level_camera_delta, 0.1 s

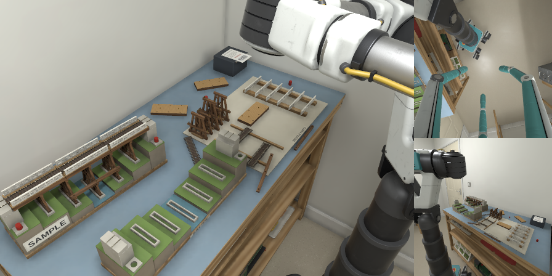R 372 483 271, 0 100 0, 9 0 -100, 92, tips 0 -51 206, 46 27 206, -46 27 206. Base. Camera 817, 0 66 75, 100 0 0

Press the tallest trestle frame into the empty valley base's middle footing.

R500500500500500500472t500524498i489494498m511494498 B500500500
